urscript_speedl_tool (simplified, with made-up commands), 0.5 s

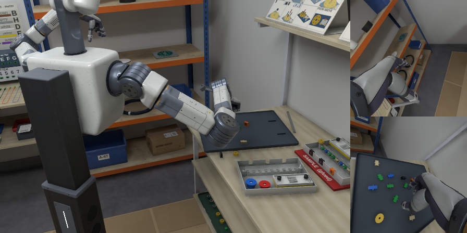R 215 711 1415, 0 100 0, 57 0 82, 24, tips 15 20 125, 15 74 126, 6 44 74, -10 40 66, -21 39 59. L -427 350 1698, 0 100 0, -41 0 -91, 96, tips 15 12 123, 21 -106 124, 4 -106 125, -13 -107 122, -28 -104 102. Base. Camera 814, -3 44 90, 100 6 0

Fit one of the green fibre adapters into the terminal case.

right: speedl(in_tool([0.001, 0.000, 0.038, 0.00, 0.00, 0.00]), a=5)
right: rq_move(191)
right: set_thumb([0.000, 0.000, 0.000])
right: set_index([0.000, 0.000, 0.000])
right: set_middle([0.000, 0.000, 0.000])
right: set_ring([0.000, 0.000, 0.000])
right: set_little([0.000, 0.000, 0.000])
left: speedl(in_tool([0.000, 0.000, 0.000, 0.00, 0.00, 0.00]), a=5)
left: rq_move(0)
left: set_thumb([0.000, 0.000, 0.000])
left: set_index([0.000, 0.000, 0.000])
left: set_middle([0.000, 0.000, 0.000])
left: set_ring([0.000, 0.000, 0.000])
left: set_little([0.000, 0.000, 0.000])
set_base([0.000, 0.000, 0.000])
